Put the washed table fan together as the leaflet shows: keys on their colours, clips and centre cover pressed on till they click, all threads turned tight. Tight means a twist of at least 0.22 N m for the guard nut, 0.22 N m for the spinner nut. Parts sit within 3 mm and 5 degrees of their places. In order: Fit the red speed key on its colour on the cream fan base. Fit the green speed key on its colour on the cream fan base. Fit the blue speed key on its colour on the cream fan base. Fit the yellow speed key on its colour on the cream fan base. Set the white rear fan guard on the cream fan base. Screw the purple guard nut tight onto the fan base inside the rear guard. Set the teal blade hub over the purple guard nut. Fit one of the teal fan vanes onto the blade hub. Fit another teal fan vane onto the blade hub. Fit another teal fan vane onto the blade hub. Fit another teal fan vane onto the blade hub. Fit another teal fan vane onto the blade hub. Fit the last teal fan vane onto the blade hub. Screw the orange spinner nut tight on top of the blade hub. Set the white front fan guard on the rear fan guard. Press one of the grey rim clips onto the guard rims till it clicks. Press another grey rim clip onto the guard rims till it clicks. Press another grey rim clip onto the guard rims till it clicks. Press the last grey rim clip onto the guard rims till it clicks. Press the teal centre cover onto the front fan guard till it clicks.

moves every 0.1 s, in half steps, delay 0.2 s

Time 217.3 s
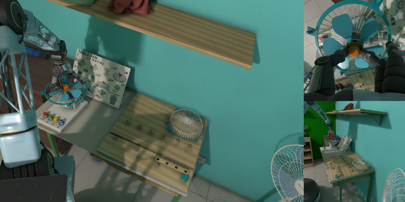C546 R397738499503600502585496552030t500473675i530598676m500527679r470598675e388591412

R500500500499604501500
R500500500499606501500
R500500500500606500500
R500500500501596501500
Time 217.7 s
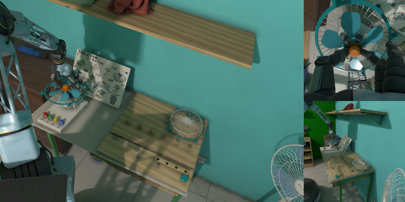C546 R397738499504600499598496481030t500473675i530598676m500527679r470598675e377595412

R501500499501576501500
R501500499501562501500
R501500499499556501500
R501500499500556500500
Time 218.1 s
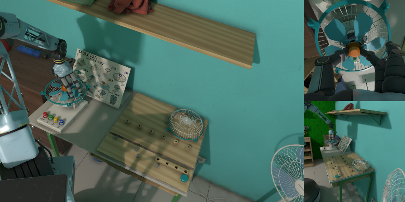C546 R397738499503600497568496427030t500473675i530598676m500527679r470598675e370599412

R501500499501556501500
R501500499501544501500
R500500497501524501500
hold
